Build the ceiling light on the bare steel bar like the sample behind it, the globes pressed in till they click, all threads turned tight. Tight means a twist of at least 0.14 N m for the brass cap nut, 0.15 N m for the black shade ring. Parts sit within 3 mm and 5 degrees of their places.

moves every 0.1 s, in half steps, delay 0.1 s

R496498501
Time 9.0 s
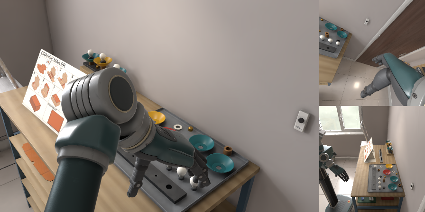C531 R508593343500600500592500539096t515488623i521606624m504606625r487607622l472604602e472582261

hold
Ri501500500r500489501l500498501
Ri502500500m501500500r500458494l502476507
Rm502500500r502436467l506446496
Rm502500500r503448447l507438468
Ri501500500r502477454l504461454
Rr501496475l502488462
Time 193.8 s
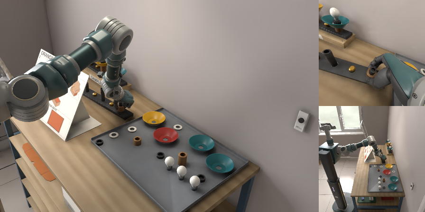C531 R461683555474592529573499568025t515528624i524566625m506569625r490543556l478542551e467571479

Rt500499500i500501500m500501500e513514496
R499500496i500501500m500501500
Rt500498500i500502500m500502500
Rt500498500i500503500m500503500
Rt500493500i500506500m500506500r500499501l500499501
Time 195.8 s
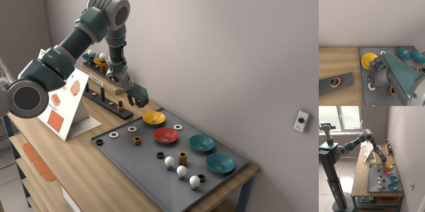C531 R484664530482594529598515511008t516537622i523559624m506561624r490540565l479539558e466548467

R573500412492560514500t501514495i499493498m500493498r500501498l500500498
R573504412493560516500t500496501i501503501m500502501r500500501l500500501
R572504414495560517500i501505501
R571506412496558516500t499487504r500500502l500500502
R569506414499558516500
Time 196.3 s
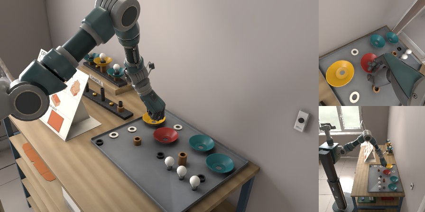C531 R504665508485593533586529458012t515534624i524562625m506562625r490540566l479539560e474545457

R569506414502558516500
R572506414505558515500
R572506414506558514500
R571504415506558514500
R569504414507556513500
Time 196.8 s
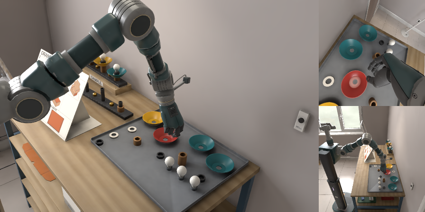C531 R523667486491590542548541423017t515531624i524563625m506563625r490541566l478539560e484547444

R569506414510556513500
R569510414512556511500
R568514415511556508500
R568518415513556507500
R568524418514556505500
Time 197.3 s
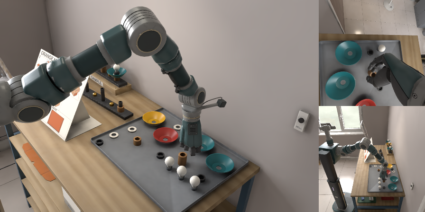C531 R543670463506585552500553415017t515531624i524563625m506563625r490541566l478539560e493552430

R561530425514550503500
R553532434511544500500
R539524451508534500500
R525516468506522500500
R510508484501512499500
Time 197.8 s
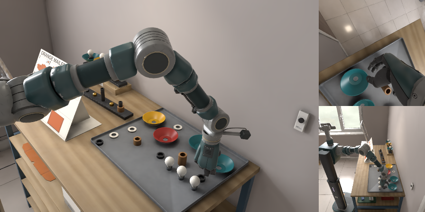C531 R558677447525579556467561428017t515531624i524563625m506563625r490541566l478539560e499562420

hold
R497498500
hold
hold
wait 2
R496498501
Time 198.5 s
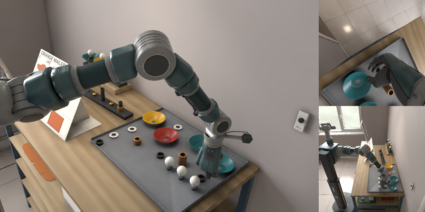C531 R559678445528579555465561429017t515531624i524563625m506563625r490541566l478539560e500563419

R496498504
hold
R496498501
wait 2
R500508497
R503522497
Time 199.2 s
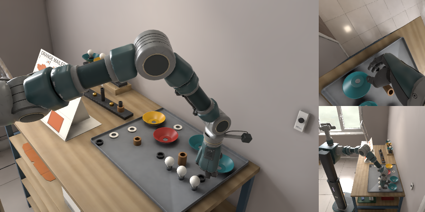C531 R559678446528579555465562429017t515531624i524563625m506563625r490541566l478539560e499563419

R507536510
R510542524
R509536525
R505522518t500504500i500498500m500497500
R499508507t500506500i500495500m500495500
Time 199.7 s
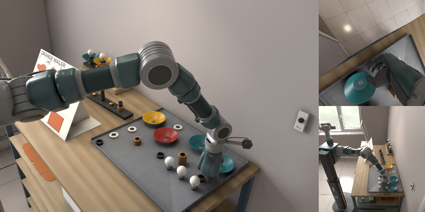C531 R562686449527579555465561429017t515531624i524563625m506563625r490541566l478539560e502572423

Rt500506500
R496498499500500500500t500505500i500495500m500495500
Rt500505500i500495500m500495500
Rt500500499i500495500m500495500
Rt500499500i500495500m500495500
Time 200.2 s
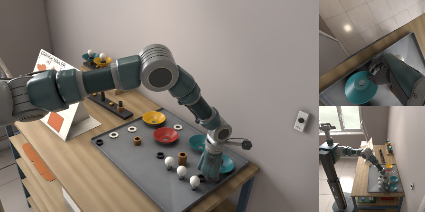C531 R562688450528579555465562430002t515538625i524556626m506555625r490541566l478539560e502574424

Rt501512496i499495498m500496498
Rt504536483i496485493m499486491r500500498l501500498
Rt509552464i494477485m498477483r500500497
R497490500t510553458i493473482m498474480l501501497
R497478500i494471482m499473480r500500497
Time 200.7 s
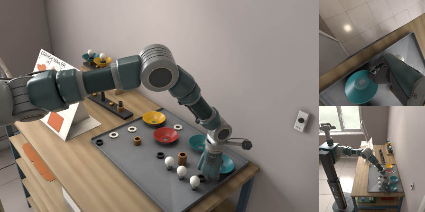C531 R562688450528579555465562430000t514542624i523553625m505553625r490541564l479539558e502574424

R497458500t510550459i493471482r500500497l501500498
R496442501l500500498
R497432500r500500497l500500498
R497434500
R496450501r500501497l500501498
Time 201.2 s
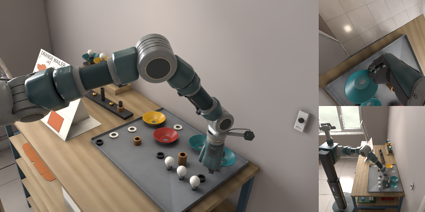C531 R562676450528579555465561429000t515543623i524553625m506553625r490540560l479540555e500565421

R496468501
hold
R497494500r499501498l500501498
R497498500
hold
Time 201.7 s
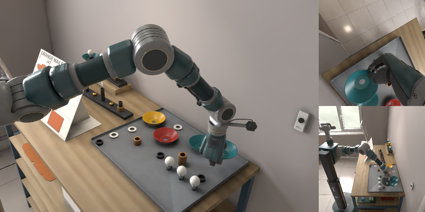C531 R562669450527579555465561429000t515543623i524553625m506553625r490541558l479541552e498560420

B501500500
B506502500
B516505500
B529508500
B540511500
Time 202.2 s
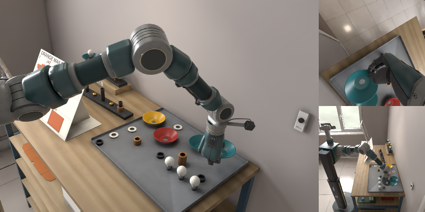C531 R560669452527579555464562430000t515543623i524553625m506553625r490542556l478542551e496560422

B549514501
B555516501
B559517500
B560517500
B559517500
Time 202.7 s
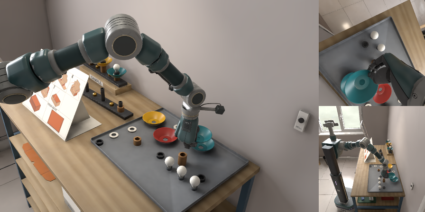C531 R540669474528579555465561429000t515543623i524553625m506553625r490542556l478542551e478560442

B555516500
B550514500
B542512500
B532509500
B520506500
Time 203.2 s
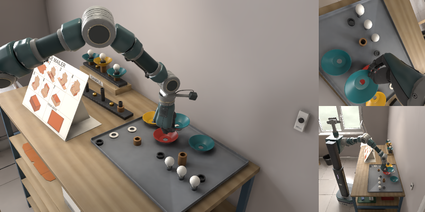C531 R521669495528579555465561429000t515543623i524553625m506553625r490542556l478542551e459560464

B508502500
Rt509549460r500501499
hold
hold
hold
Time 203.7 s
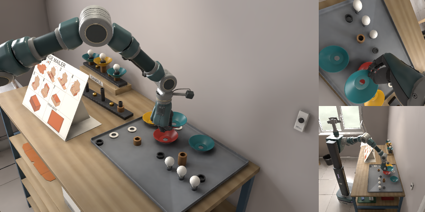C531 R519669497527579555465561429000t515543623i524553625m506553625r490543556l478542551e455560467

hold
hold
hold
hold
R490496507500490500500
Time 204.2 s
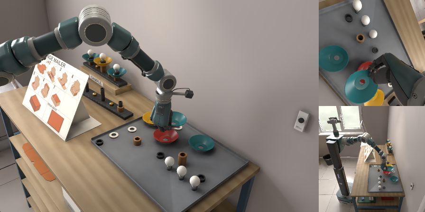C531 R519669497528579555465561429000t515543623i524553625m506553625r490543556l478542551e455560467

R482492516500478500500
R469484529500460500500
R460480542501444499500
R449480553501430499500
R443480559500420500500
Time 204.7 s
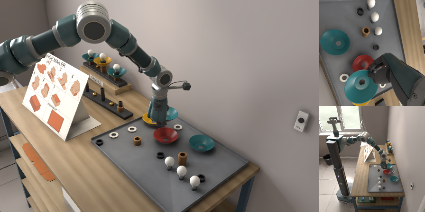C531 R512666505508579561490562422000t515543623i524553625m506553625r490543556l478542551e454557466

R442484563500416500500
R442488566501416501500
R442492566501418501500
R442494566501418501500
R443498562500424500500
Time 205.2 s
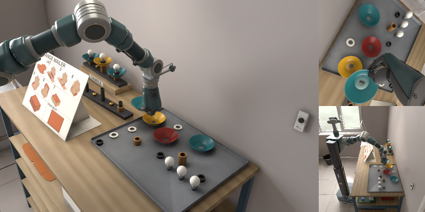C531 R495663521464579550546561436000t515543623i524553625m506553625r490543556l478542551e454557466

R449500556501432499500
R462502539503450500500
R476500524501470501500t508549461i493471481
R487498510500486500500
hold
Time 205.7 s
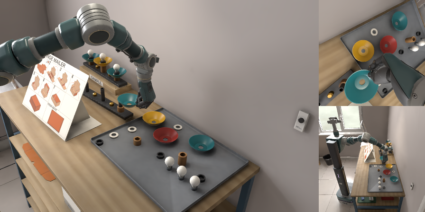C531 R485663531445579528570562464000t515543623i523553625m506553625r490543556l478542551e455560469

hold
hold
R499500499
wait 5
R497498497
hold
hold
hold
R492500511
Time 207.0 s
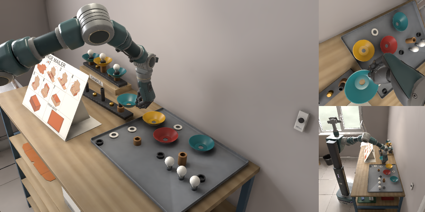C531 R485663531445579528571561465000t515543623i523553625m506553625r490543556l478542551e455560470

R483502526
R468506547
R459508566500500503500
R459516569502500507500
R467522557505500515500
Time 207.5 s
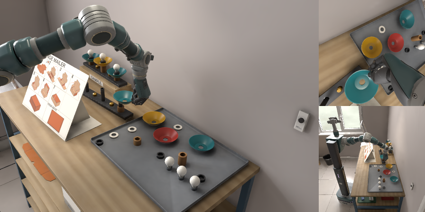C531 R478665542444578528570563465000t515543623i523553625m506553625r490543556l478542551e455563475

R482528533506500523500
R497530511507500524500
R500526500505500515500
R496518499
R490510499
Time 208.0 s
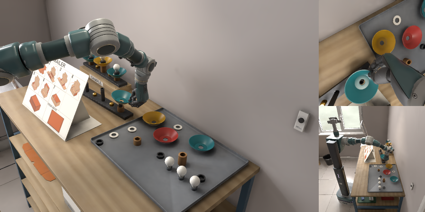C531 R475672549432567530559574467000t515543623i523553625m506553625r490543556l478542551e457574481

R490504499
R490500499498502493500
R492496500497502486500
R490492499494500477500
R490490499494500475500
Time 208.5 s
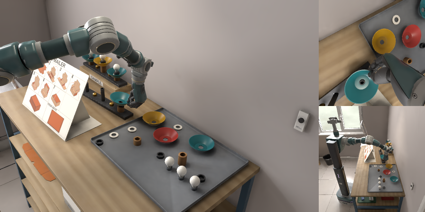C531 R474673549439574529565567465000t515543623i523553625m506553625r490543556l478542551e456571481

R494498500497500483500
R497506500
R500508500
hold
hold
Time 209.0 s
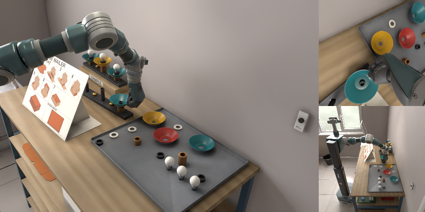C531 R473674549445579528570562464000t515543623i523553625m506553625r490543556l478542551e455569483

hold
hold
hold
R499498496
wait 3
R500504497
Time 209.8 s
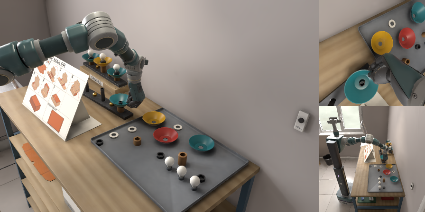C531 R473674549445578528570562465000t515543623i523553625m506553625r490543556l478542551e455569483

R500510497
R499514499
R499514499t505540474i495477487m498479486
Rt501515494i498492497m500492496
Rt500499500i500501500m500501500
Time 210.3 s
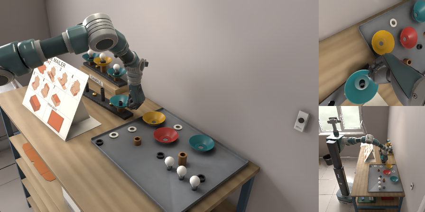C531 R473677549445578528570562465000t515543623i523553625m506553625r490543556l478542551e455571484

Rt500499500
Rt500499500i500502500m499502500
Rt500499499i500502500m499502500
Rt500494499i500506500m500506500r500499501l500499501
Rt500490500i500508500m500508500r500497503l500500503
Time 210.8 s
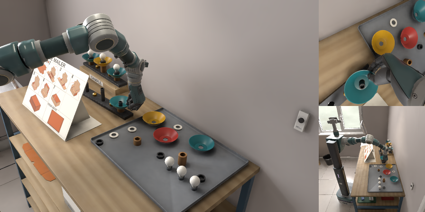C531 R474677549445578528570562465001t515539624i523556625m506556625r490543556l478542551e455571484

Ri500506500m501505500r500498506l500499503
R501492496t500496501i500502500r500499504l501498506
R507482493r500500503
R515466490r500501504l500500503
R520452488t500501500l500500502
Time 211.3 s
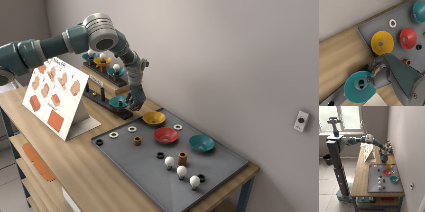C531 R475675548445578528570562465017t515530624i523562625m506562625r490540561l479539557e455570483

R522448488500498497500r500501503
R521458487497498494500t500499500i501502500m500502500r500500502
R535476484493496487500t500493500i501507500m500507500l501500501
R556492476491494480500t500488500i500513500m500513500r500499501
R577506469488492475500t500484500i500516500m500516500
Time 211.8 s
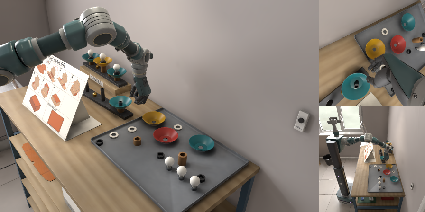C531 R482665545448582525573558464020t515529624i524564625m506564625r490541565l478539559e455565480

R588516463485492469500
R593524459485490466500
R593526459487490465500
R593528459487490465500
R590530459488492466500
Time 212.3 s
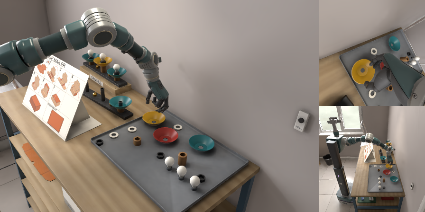C531 R506670535470595511588532465051t515514624i524580625m506580625r490540566l479539560e454567485

R584534462490492468500
R576534465491492469500
R558530472494494475500
R538520481497496483500
R518510490
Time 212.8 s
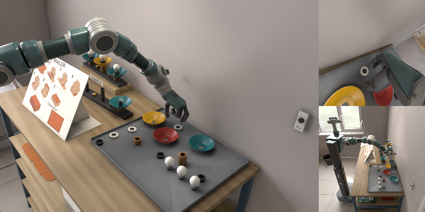C531 R528678526496600501596504471052t515513624i524580625m506580625r490540566l479539560e454577492

R504504496499500496500
hold
hold
hold
hold
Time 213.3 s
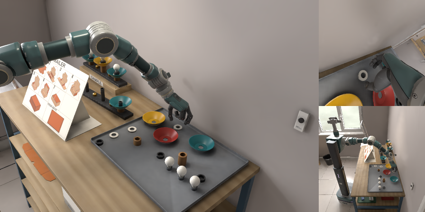C531 R531680525500600500596500471052t515513624i524580625m506580625r490540566l479539560e454579493

hold
R494498497
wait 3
R497508503
R499522507
R499540507
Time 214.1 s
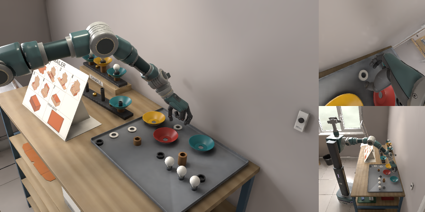C531 R531681525500600500596500471052t515513624i524580625m506580625r490540566l479539560e454579493

R499550504
R496542501
R496526499
R494512497
hold
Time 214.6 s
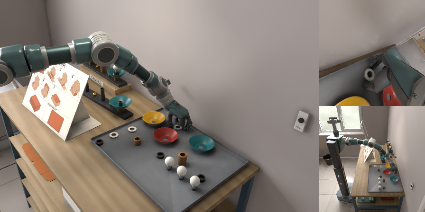C531 R532690526501600500596500471051t515513624i524579625m506579625r490540566l479539560e454589496

Ri500501501m500501501
Ri500502501m500502501
R493510499t500503501i500498501m500499501
R493506499t500505500i500495500m500496500
R493504499500500500500
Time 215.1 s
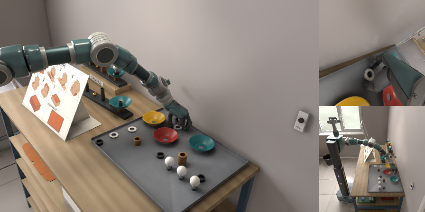C531 R532690526501600500596499471051t515513625i524578626m506579625r490540566l479539560e454589496

R493504499t500505500i500494500m500495500
Rt501505500i500495500m500495500
R494502497499498499500i500495500
Rt500505500i500494500m500495500
Rt500505500i500494500m500495500
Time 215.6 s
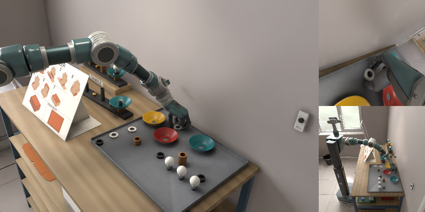C531 R531690527501600500596499472040t515516625i524571625m506572625r490540566l479539560e454588495

Rt500506500i500495500m500495500
Rt500506500i500494500m500495500
Rt500502500i500494500m500495500
Rt500504499i500498499m500499499
R494504497t501509499i499498499m500499499r500500498l500500499
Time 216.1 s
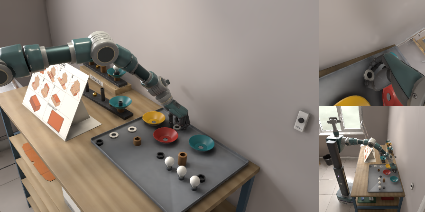C531 R532690527501600500596499472033t515517625i524565626m506565626r490540566l479539560e454588495

R494502497t501511498m500499499r500500497l500500497
R494490497i499497499m500498499
R496474499i499496499m500497499r500500497
R490444502500500500500t500507499r500500497l501500498
R479424505t500506499l500501498e502444477
